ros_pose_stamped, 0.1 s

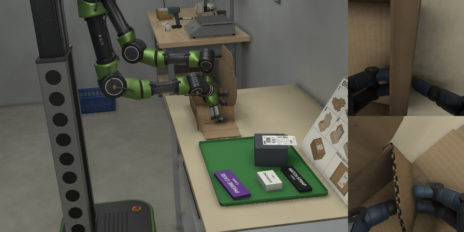R 586 -95 829, 45 -3 -89, -51 -83 -23, 0, tips 0 1 127, 12 16 129, -12 18 126. L 554 110 828, 6 -13 -99, 1 99 -13, 20, tips 0 17 129, 12 -20 130, -12 -20 130. Base. Camera 211 -1882 1589, 8 92 -38, 99 -11 -5
right_pose: {position: {x: 0.5856, y: -0.0951, z: 0.8294}, orientation: {x: -0.930, y: 0.286, z: -0.227, w: 0.052}}
right_gripper: {position: 0.0000}
right_thumb: {thumb_x: 0.0000, thumb_y: 0.0008, thumb_z: 0.1267}
right_index: {index_x: 0.0115, index_y: 0.0164, index_z: 0.1286}
right_middle: {middle_x: -0.0115, middle_y: 0.0181, middle_z: 0.1264}
left_pose: {position: {x: 0.5545, y: 0.1098, z: 0.8276}, orientation: {x: 0.003, y: 0.997, z: -0.067, w: 0.029}}
left_gripper: {position: 0.0199}
left_thumb: {thumb_x: 0.0000, thumb_y: 0.0169, thumb_z: 0.1285}
left_index: {index_x: 0.0115, index_y: -0.0204, index_z: 0.1301}
left_middle: {middle_x: -0.0115, middle_y: -0.0197, middle_z: 0.1303}
base: {forward: 0.0000, left: 0.0000, turn_left: 0.000}

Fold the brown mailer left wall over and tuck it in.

right_pose: {position: {x: 0.5818, y: -0.0928, z: 0.8104}, orientation: {x: -0.927, y: 0.289, z: -0.228, w: 0.069}}
right_thumb: {thumb_x: 0.0000, thumb_y: 0.0119, thumb_z: 0.1186}
right_index: {index_x: 0.0115, index_y: 0.0091, index_z: 0.1259}
right_middle: {middle_x: -0.0115, middle_y: 0.0079, middle_z: 0.1252}
left_pose: {position: {x: 0.5558, y: 0.1101, z: 0.8264}, orientation: {x: 0.003, y: 0.997, z: -0.067, w: 0.028}}
left_gripper: {position: 0.0265}
left_thumb: {thumb_x: 0.0000, thumb_y: 0.0224, thumb_z: 0.1293}
left_index: {index_x: 0.0115, index_y: -0.0219, index_z: 0.1309}
left_middle: {middle_x: -0.0115, middle_y: -0.0213, middle_z: 0.1312}
